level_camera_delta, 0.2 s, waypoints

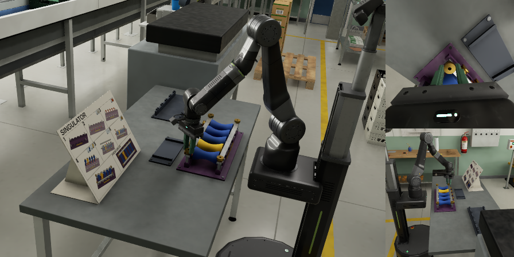R 60 823 1472, 0 100 0, -60 0 80, 28. Base. Camera 916, 4 44 90, 100 -9 0

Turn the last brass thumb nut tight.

R499500500500553500472 B500500500
